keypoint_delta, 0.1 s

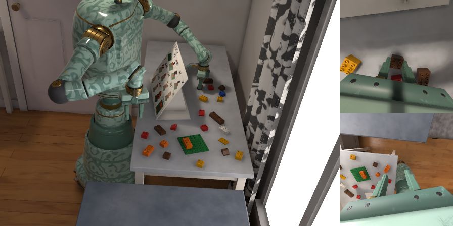R -82 955 1247, 0 100 0, -95 0 -31, 45. L 278 1244 1963, 0 100 0, 20 0 98, 31. Base. Camera 1265, 4 60 80, 100 -7 0

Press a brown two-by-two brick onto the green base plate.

R500500500501500500501500500 L499500500499501491503501511 B500500500
